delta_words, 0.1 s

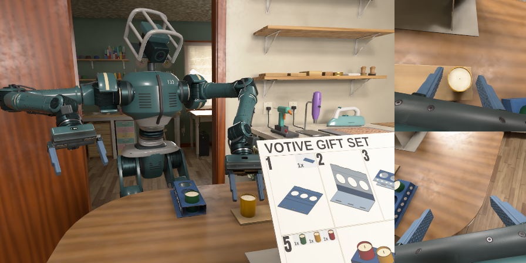R -319 205 627, 44 74 -51, -76 0 -65, 110. L 138 301 619, 1 75 -67, -100 0 -2, 64. Base. Camera 362, 0 18 98, 100 1 0

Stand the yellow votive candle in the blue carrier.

R right 0 L right 0 tipaway 0 close 22 B500500500
